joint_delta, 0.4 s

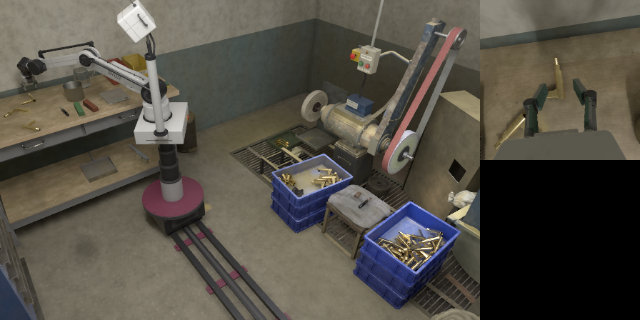R joints 15 67 104 -20 65 -139, 992 -340 1006, 33 -41 -85, -79 -62 0, 54. Torso joints 363. Base. Camera -451 2126 2179, -2 -80 -60, -100 2 1

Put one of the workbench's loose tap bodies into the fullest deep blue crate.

R502547488515514492500
